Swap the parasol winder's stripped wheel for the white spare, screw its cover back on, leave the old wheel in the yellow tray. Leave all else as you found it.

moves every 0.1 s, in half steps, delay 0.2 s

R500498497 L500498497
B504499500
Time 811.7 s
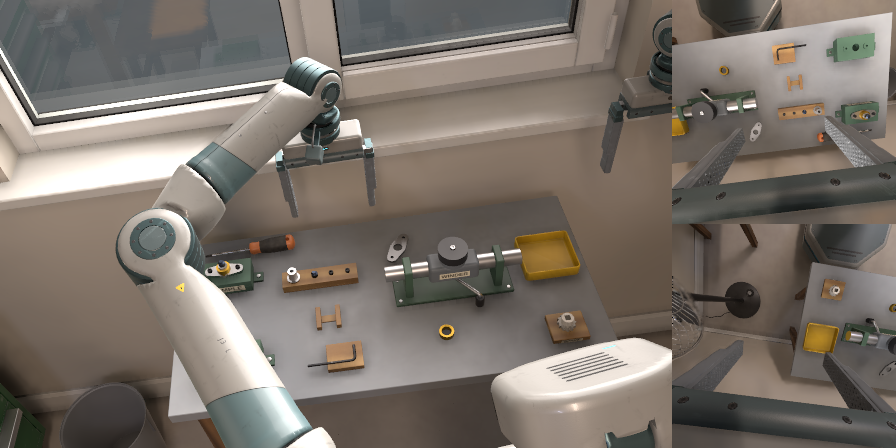C548 R610720463500600500400500491128e659666394 L472724455500600500400500491128e421669388

B514498499
B526496498
B533494497
B535494497
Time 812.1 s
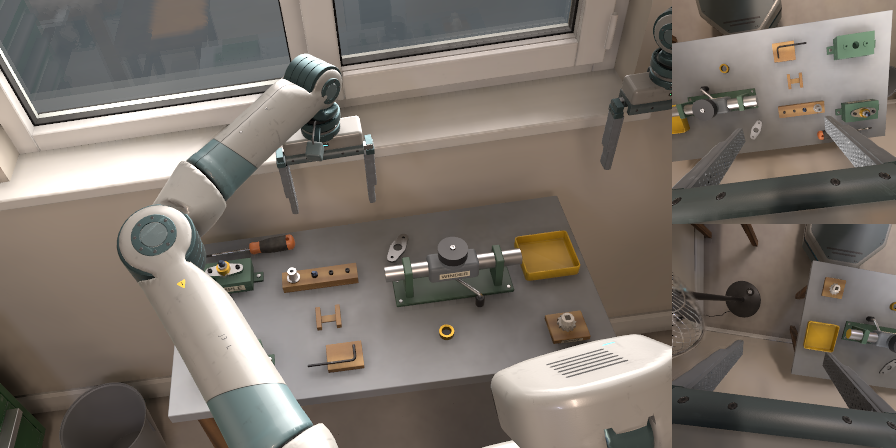C548 R611720466500600500400500491128e660666397 L473723458500600500400500491128e421669390

B530495497
B519497498
hold
hold
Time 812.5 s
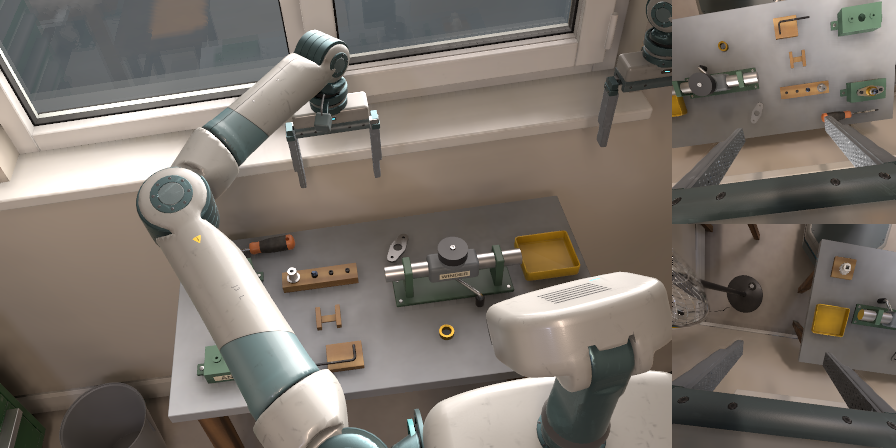C548 R614722482500600499400500492128e662666410 L476725475500600499400500492128e423669406

hold
hold
hold
hold
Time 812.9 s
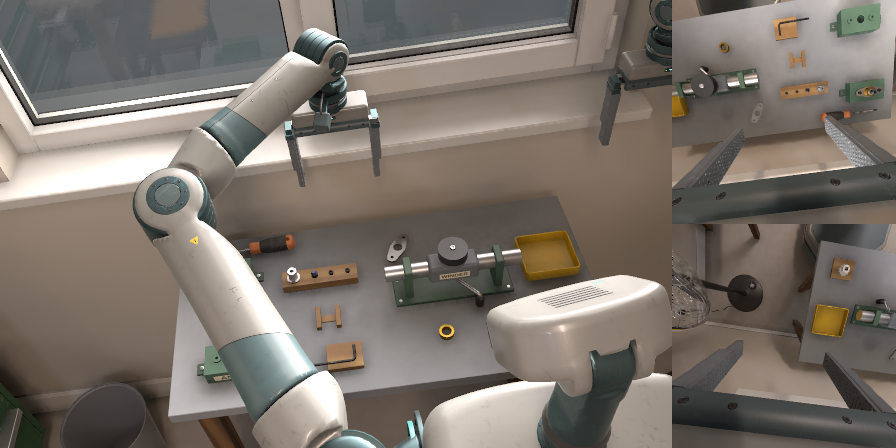C548 R613720480500600500400500492128e662666411 L475723473500600500400500492128e423668407

hold
hold
hold
hold
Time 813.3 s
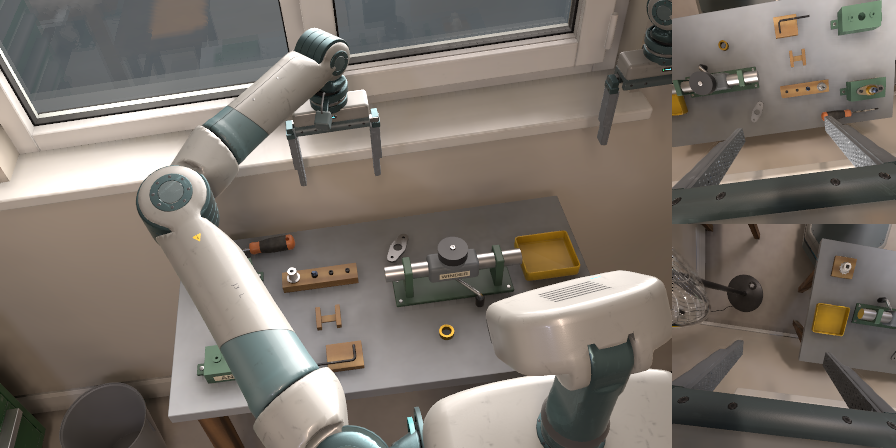C548 R614721481500600500400500492128e662666411 L475724474500600500400500492128e423669407

hold
R479516495500490500460 L489510502500510500460
R460530487500482500460 L479522505502522501460
R443544483500474500460 L468534506503534502460
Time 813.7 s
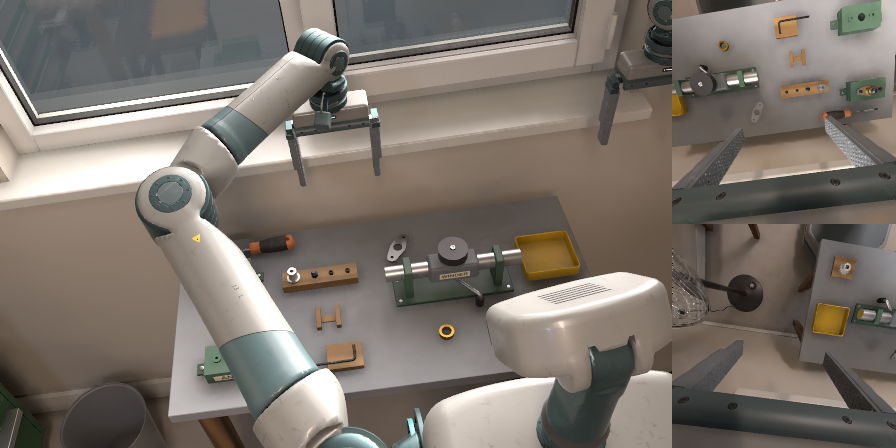C548 R613721481500600500400500491127e662666412 L475724474500600500400500493117e423669407

R436548482500470500484 L461542509503542502460
R433552483500468500500 L460546510503546502464
R433552480500468500500 L459546512503546502500
R434552481500470500500 L460546510502546504500
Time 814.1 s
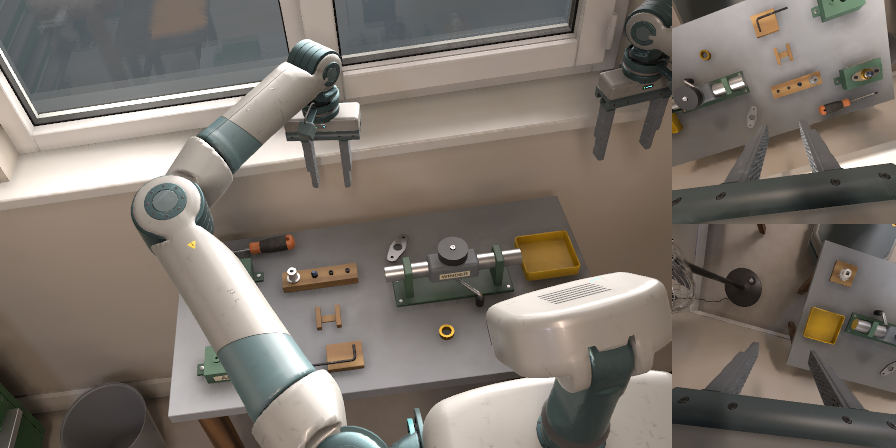C548 R604728479500600500403500477079e660669414 L470730475499600501401499512044e421672407

R434552481500470500500e471520526 L460546510502546504500
R434552481500470500500e468518526 L460546510502546504500
R436552482500470500500e469520525 L457546511503546502500
R440548483502472501500e469522525 L457546511505546504500
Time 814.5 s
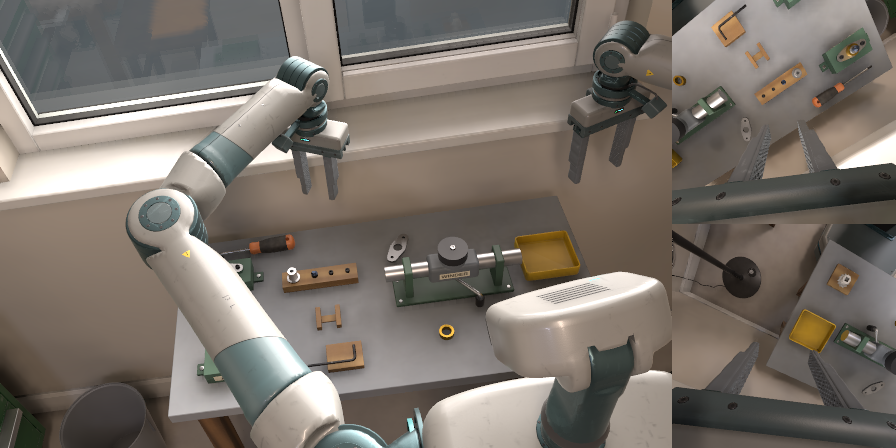C548 R593738476501600500409500459079e656672418 L463738478498600503408497539044e417678406

R448542483500474503500 L459546512505546504500
R466528489 L460546510505546504500e485526494
R483512492500492500500 L462546511503546502500e486522492
L460546510502546504500e488524493
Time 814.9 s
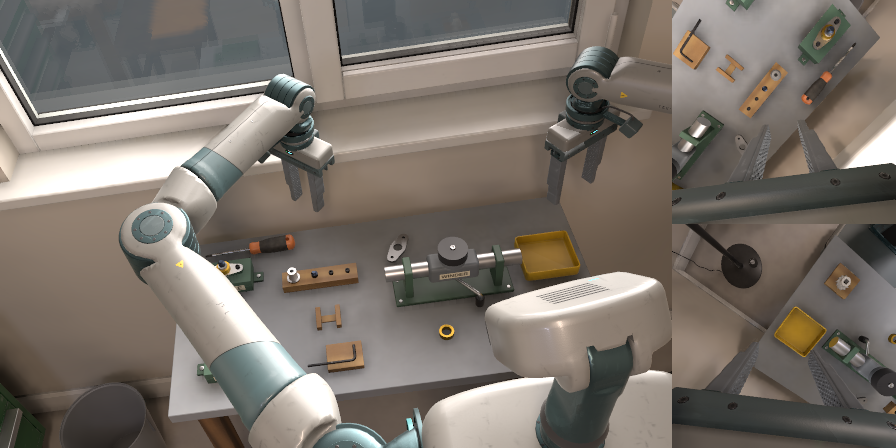C548 R583746473500600500416500445079e652675421 L456746480497600505422494562044e413683404

L460544510503546502500
L462546511503546502500
L460546513503546502500
L460546513504546505500
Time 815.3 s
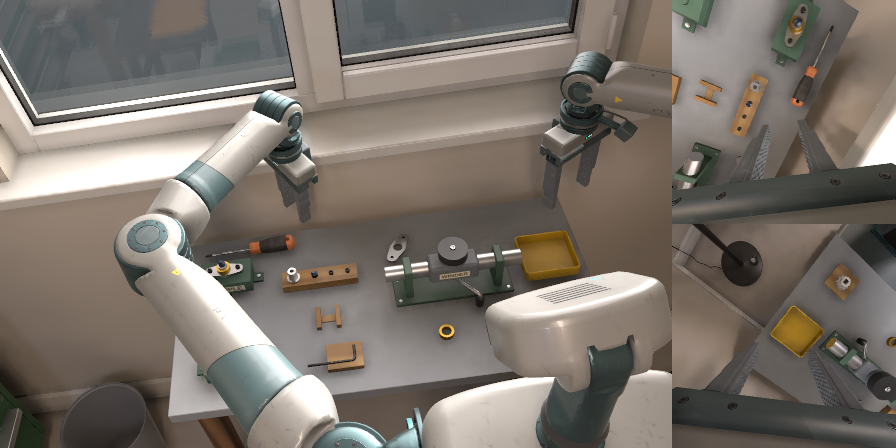C548 R582747473501600500418500443079e650676422 L449754482497600508442492581044e410687402

L462546511504546505500
L462544511505546504500
L463544510503546502500
L464540508503542502500
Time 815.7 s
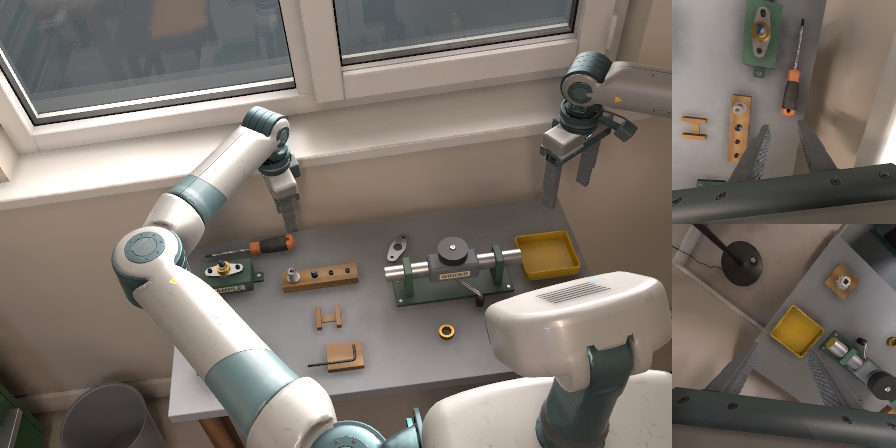C548 R582747473500600500418500443079e650676422 L442764485498599510469490595044e407693400

L470536507503536502500
L479522505503524502500
L492510501502512501500
hold
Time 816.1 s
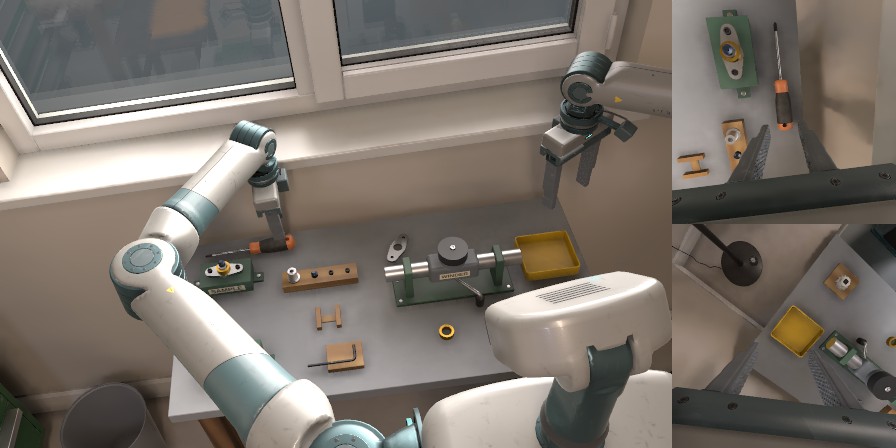C548 R582747473500600500417500444079e651676422 L436770487499599512491488599044e406697399

L501498498
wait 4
L502494497
R502496497
hold
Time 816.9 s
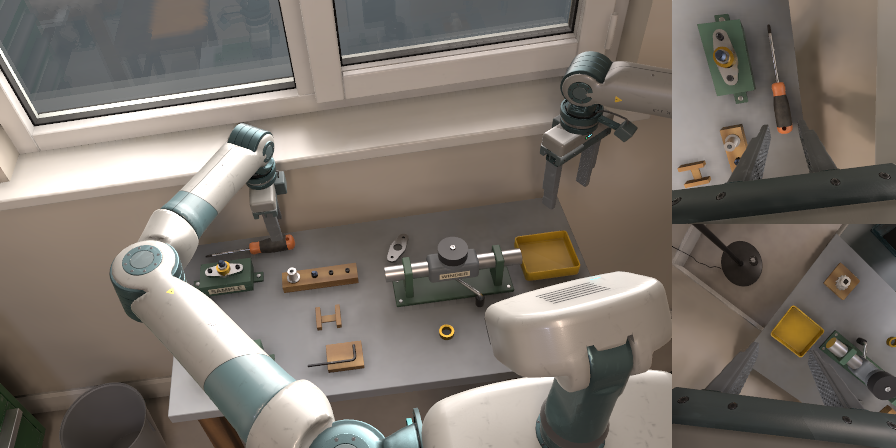C548 R582747473500600500417500444079e651676422 L436771487499599512493488599044e406697399

hold
R500498497
hold
hold
L501526498e508512509
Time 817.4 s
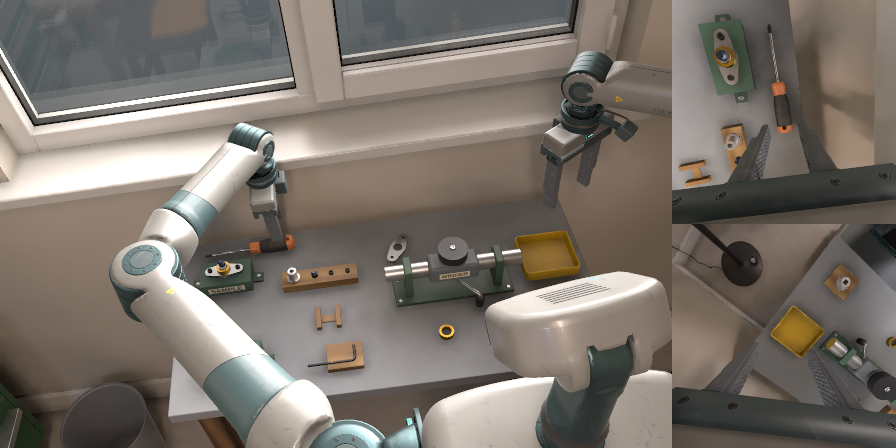C548 R582747473500600500417500444079e651676422 L436770487499599512493488599044e406697399

L503554502500498500500e513524512
L504578505e516536515
L501578508e518540516
L501566506500498500500e516534512
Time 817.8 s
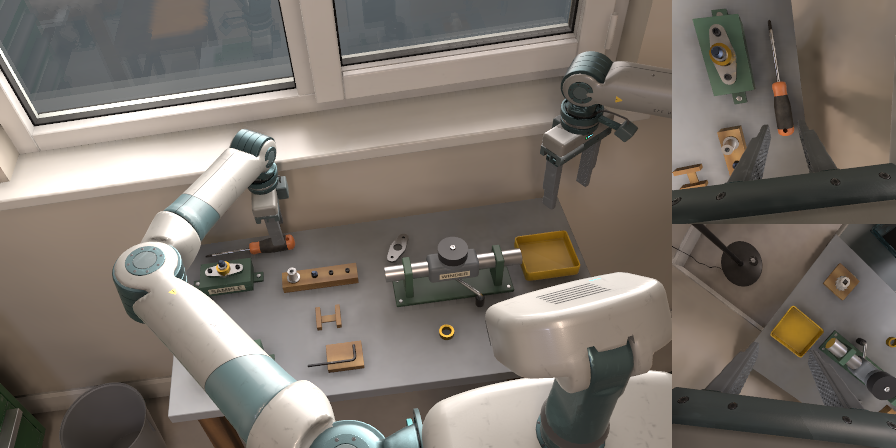C548 R582747473500600500417500444079e651676422 L436776487499599512492488599044e406699399

L500548503
L500526500
hold
hold
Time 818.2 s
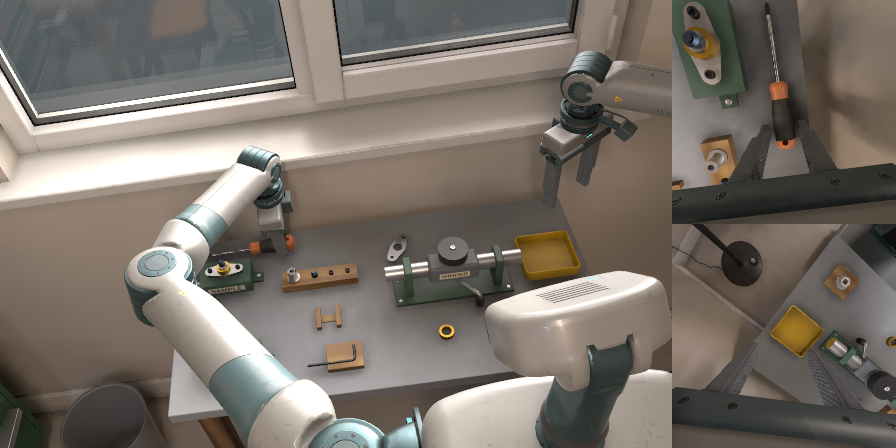C548 R582747473501600500417500443079e651676422 L436787488499599512491488599044e408705401

hold
L501498498500500500460
L501498498500500500460
L501498498500500500460
hold
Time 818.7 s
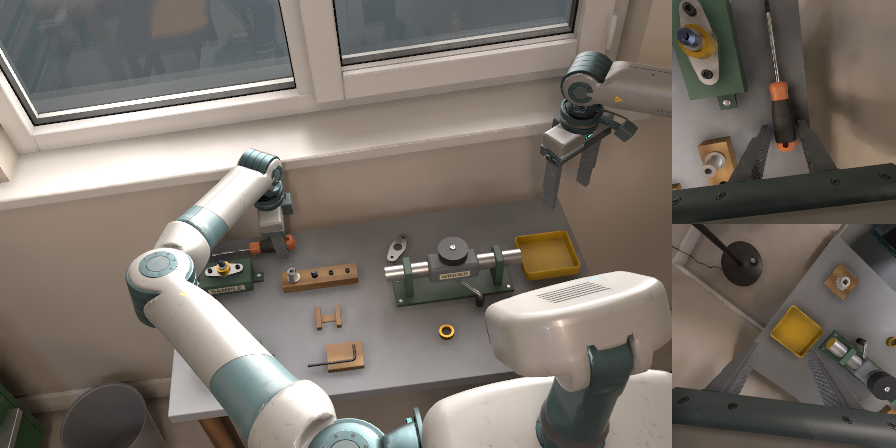C548 R582747473500600500417500444079e651676422 L436788488499599512491488599032e408705401

L502492497
L508466493501500498500
L516434489502500494500
L531402481501500486500
L549386474499502477500
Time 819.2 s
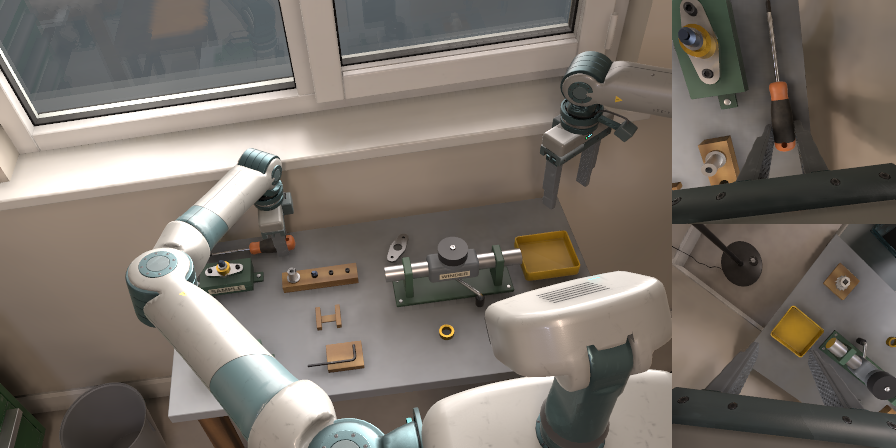C548 R582747473501600500417500444079e651676422 L436787488499599512491488599031e408704401

L566380472500502470500e483460482
L574378470499502467500
L577378470501502466500
R501498498 L580378470499502464500
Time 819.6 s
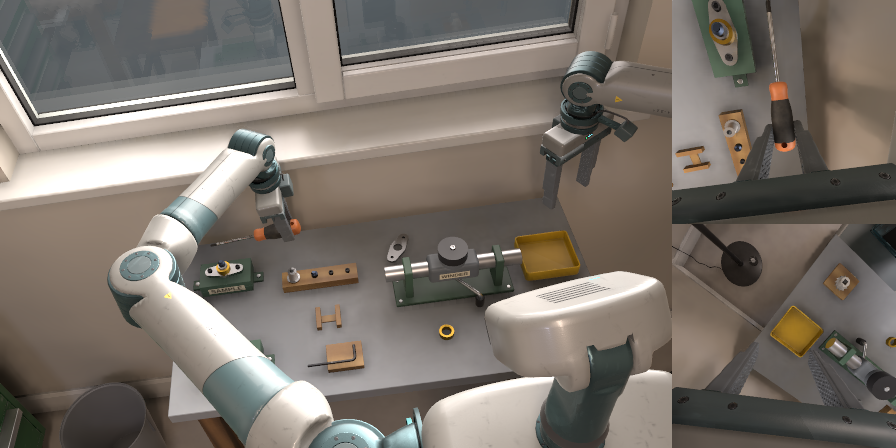C548 R582747473500600500417500444079e651676422 L445767484513598513490489599031e403696396

L582380466500502463500
L585384466500502460500e491480488
L592386463502502457500
L595388463502502454500
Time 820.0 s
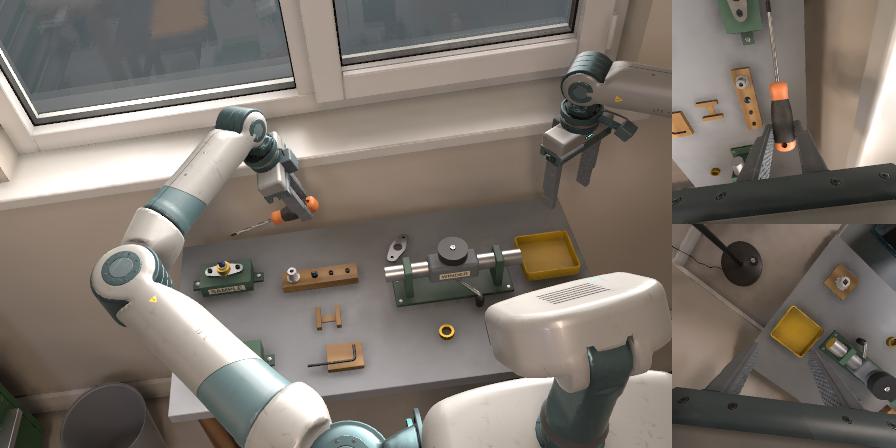C548 R582747473500600500417500444079e651676422 L459747479533594513489491599031e400692393

L597392463502502454500
L599400461502502454500
L600408462503502452500e490514490
L600418462503502452500
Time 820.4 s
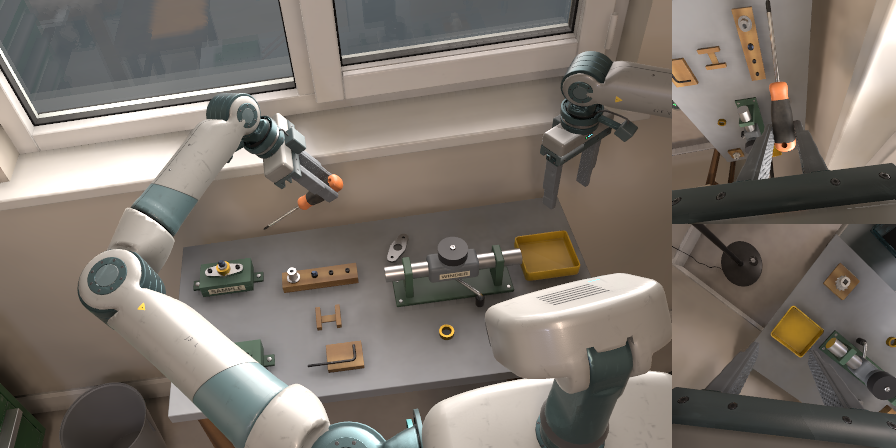C548 R582747473500600500417500444079e651676422 L475728474556582513487493599031e398692390

L599430461501502451500
L599442461501500451500
L597452463501500451500
L597458463503500452500e495550494
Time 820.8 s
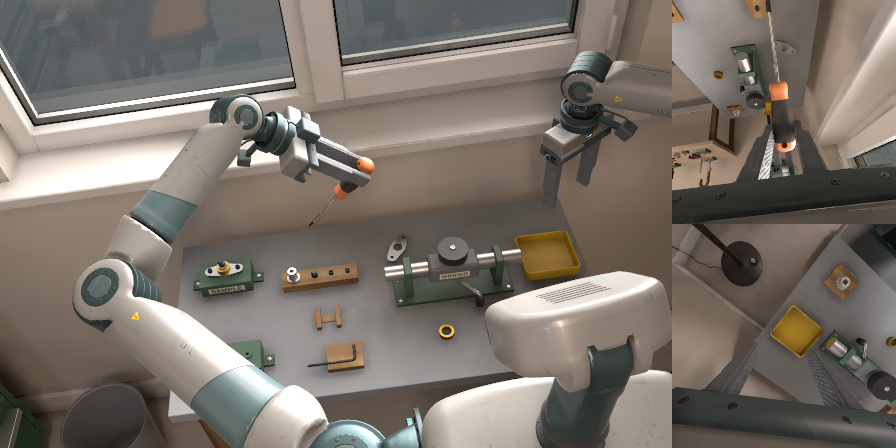C548 R582747473500600500417500443079e651676422 L491715467576563514486495599031e396696388

L597466463503500452500
L597474463503498452500
L597482463503498452500
L595488463503498452500
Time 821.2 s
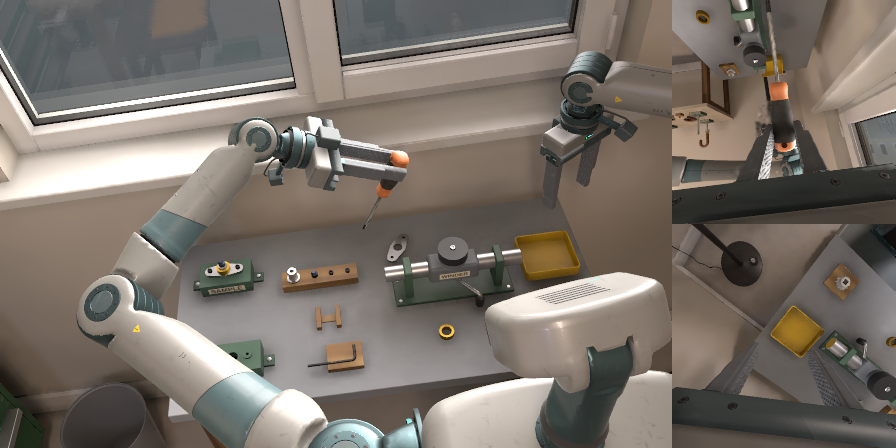C548 R582747473501600500417500444079e651676422 L506709462589543515485497599031e395702387

L587490467503500455500e523586509
L574492470503500462500
L547494480501500476500
L524496488
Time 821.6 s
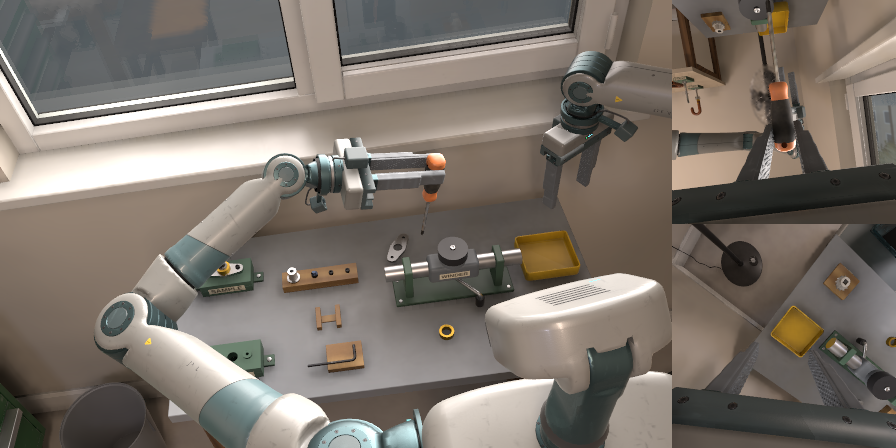C548 R582747473500600500417500444079e651676422 L524707456598514516484500599031e398719388

L506496495501500496500
hold
hold
hold
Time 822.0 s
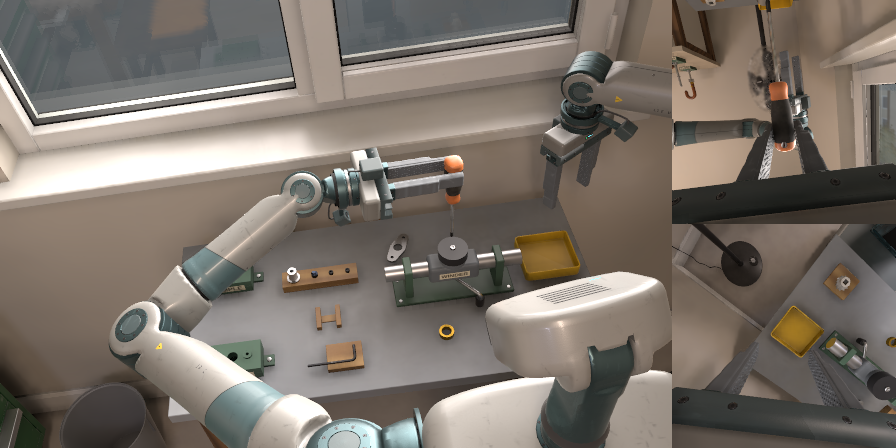C548 R582747473500600500417500443079e651676422 L528706454599506516484501599031e399722389

L502516497498500499500
L504534498
L503540500
L501534498
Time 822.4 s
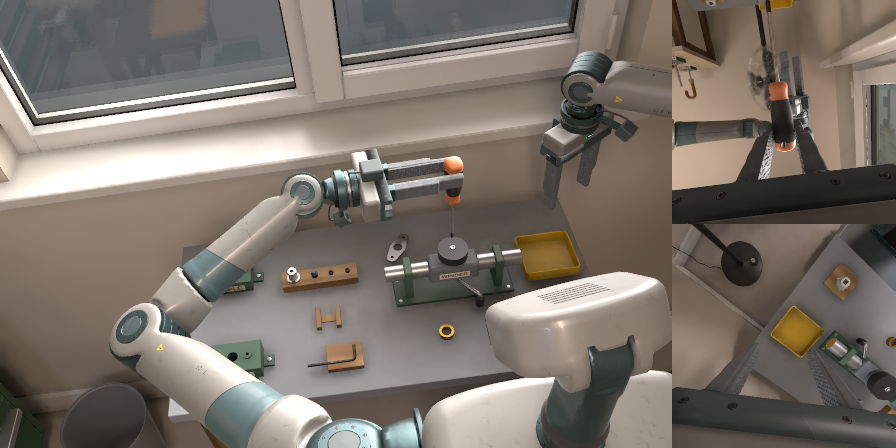C548 R582747473500600500417500444079e651676422 L528709454599505516484501599031e400724388

L501524498
L500516497
L501508498
hold
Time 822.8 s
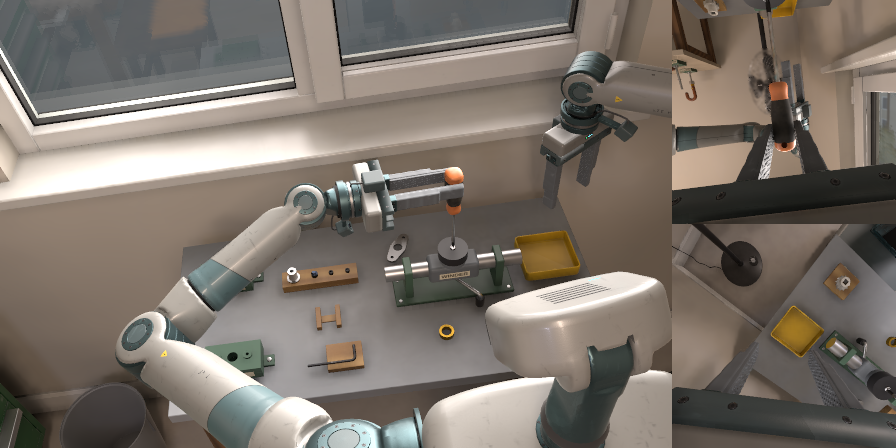C548 R582747473500600500417500444079e651676422 L528714454599505516484502599031e400728387

L501504498
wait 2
L501504498499500502507
hold
L501506498498500509500
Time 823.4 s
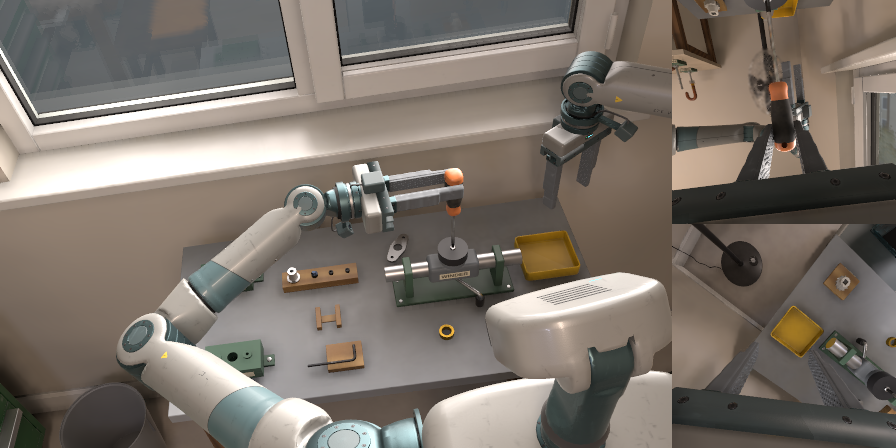C548 R582747473500600500417500444079e650676422 L528714454599505516484502599031e400728387

L501506498497500518500
L502508497495500531500e490416517
L501508496493500540507e495386526
L500510497491500546500
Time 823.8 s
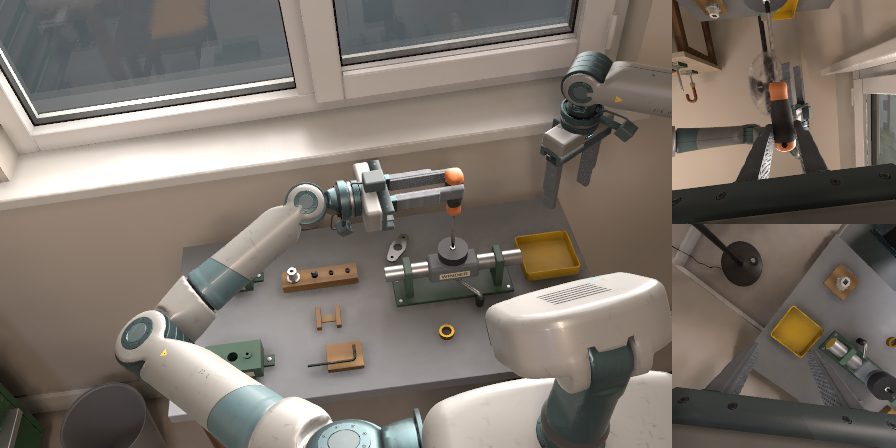C548 R582747473500600500417500444079e650676422 L529714454598510516484502599032e400722389

L498508496490500547500
L498508496490500547507
L498508496490500547500
L497508498490500547500
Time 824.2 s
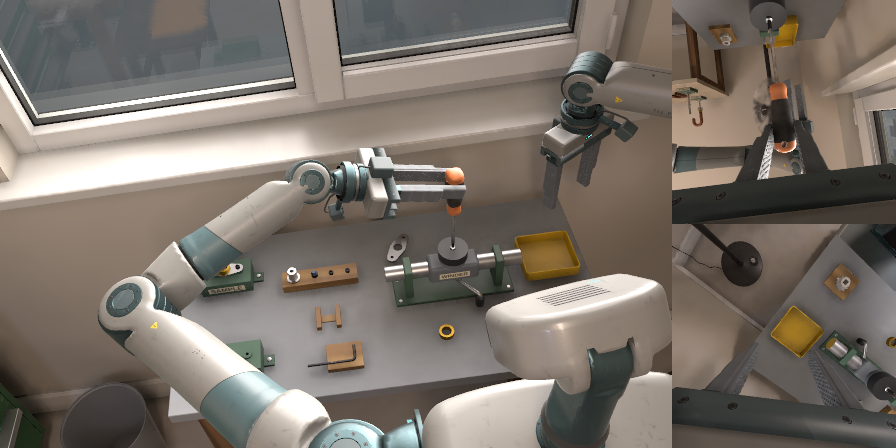C548 R582747473500600500417500444079e650676422 L529715454593535515484501599033e400702393

L495508496490500547500e543400532
L495508496491500548507e548406533
L496506495491498548500e555408533
L496506495491500548500
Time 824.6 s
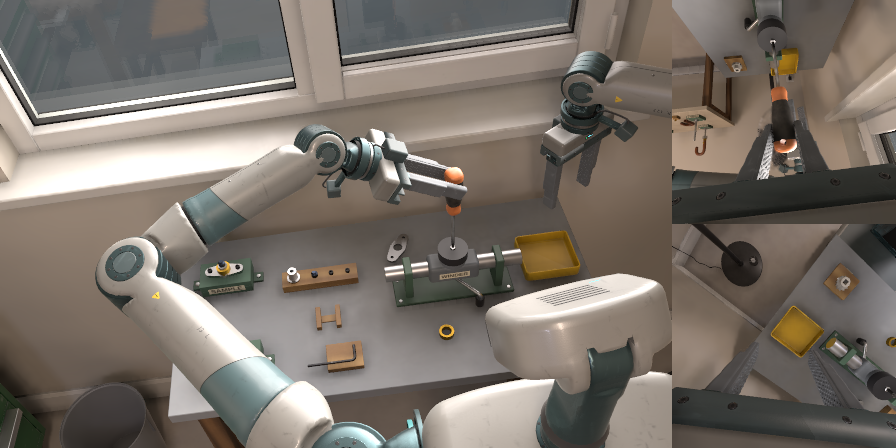C548 R582747473501600500417500444079e650676422 L528716455580559513484501599033e406686398

L495506496491500548500
L495506496490500547500
L495506496491500548500e579424531
L495506496493500547500
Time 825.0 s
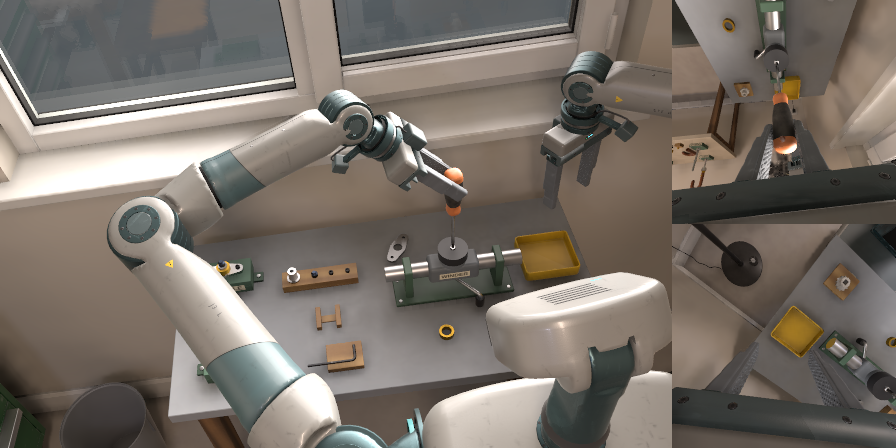C548 R582747473501600500417500444079e651676422 L528717454561579510484500599033e417672404

L495504496493500547500
L495504496493500547500
L495504496493500547500
L497504498493500547500e604446525
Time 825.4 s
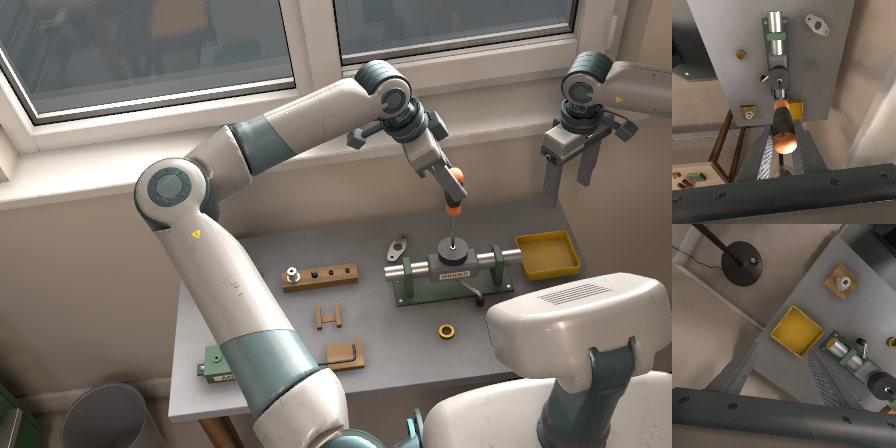C548 R582747473500600500417500444079e651676422 L527718454537593506483500599033e430660408

L496504499493500547500
L497504498493500540500
L497502498496500532507
hold
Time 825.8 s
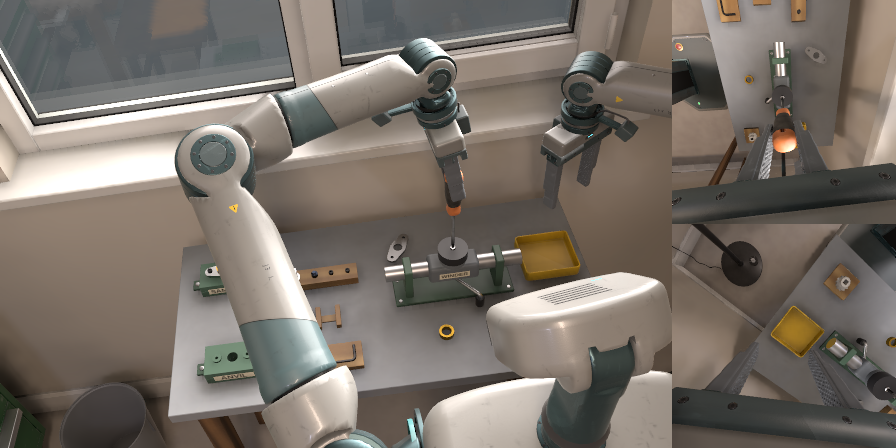C548 R582747473500600500417500444079e650676422 L526718454511599501483500599032e447652411

hold
hold
hold
hold
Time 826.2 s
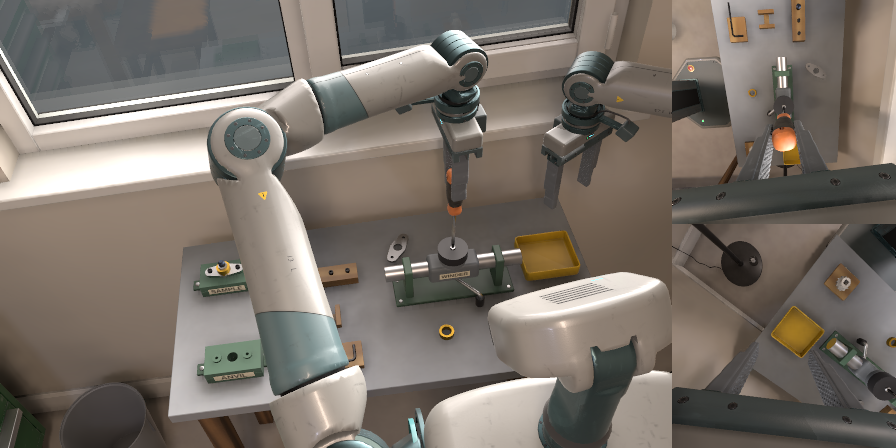C548 R582747473500600500417500444079e651676422 L526718454500600500483500599032e452650412

hold
L496502499500500500490
hold
hold
L498504496502494501500
